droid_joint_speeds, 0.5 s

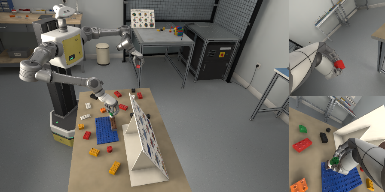R joints 74 78 -85 103 63 -44 53, 713 -395 72, 1 0 -100, 100 6 1, 23, tips 15 29 134, 26 69 135, 6 68 135, -11 47 60. L joints 68 67 -69 127 49 -90 99, 624 254 98, 0 0 -100, -92 -39 0, 25, tips 15 -29 134, 26 -70 135, 7 -70 135, -11 -47 60. Torso joints 602. Base. Camera 1192 -1178 884, -26 76 -59, 93 37 7

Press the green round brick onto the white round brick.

[0.03, 0.03, 0.02, 0.03, 0.04, -0.03, -0.02, 0.75, 0.000, -0.050, 0.014, 0.004, 0.026, 0.006, 0.000, 0.022, 0.008, 0.000, 0.000, 0.000, 0.00, 0.01, 0.00, 0.01, 0.00, 0.00, 0.01, 0.90, 0.000, 0.000, 0.000, 0.000, 0.000, 0.000, 0.000, 0.000, 0.000, 0.000, 0.000, 0.000, 0.001, 0.000, 0.000, 0.000]
